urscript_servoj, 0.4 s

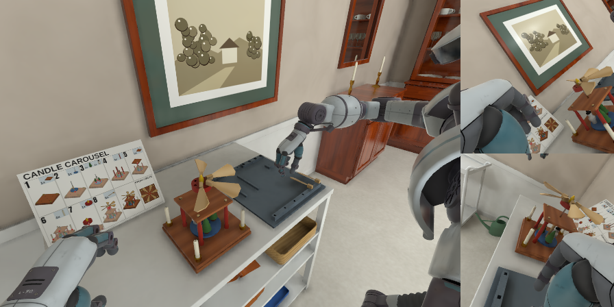R joints 89 60 -68 131 82 -57 1, 532 -91 169, -5 7 -100, 40 91 5, 14, tips 21 34 153, 23 82 155, 9 54 92. L joints 29 50 43 99 104 -89 -46, 559 600 295, 37 -35 -86, -61 60 -52, 62, tips 22 -17 153, 30 -99 154, 6 -99 154. Torso joints 448. Camera 224 640 664, 56 -68 -47, -77 -63 -2
servoj([1.5514, 1.0553, -1.1877, 2.2782, 1.4354, -0.9957, 0.0210]) # right
rq_move(225) # right
set_thumb([0.021, 0.034, 0.153]) # right
set_index([0.023, 0.082, 0.155]) # right
set_middle([0.009, 0.054, 0.092]) # right
servoj([0.5012, 0.8737, 0.7494, 1.7236, 1.8097, -1.5505, -0.8017]) # left
rq_move(123) # left
set_thumb([0.022, -0.017, 0.153]) # left
set_index([0.030, -0.099, 0.154]) # left
set_middle([0.006, -0.099, 0.154]) # left
set_torso([0.448])

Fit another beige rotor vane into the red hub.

servoj([1.4227, 1.2688, -1.1748, 2.2977, 1.5740, -0.8715, -0.3418]) # right
servoj([0.5018, 0.8756, 0.7480, 1.7231, 1.8092, -1.5506, -0.8013]) # left
set_index([0.030, -0.100, 0.155]) # left
set_middle([0.006, -0.099, 0.155]) # left
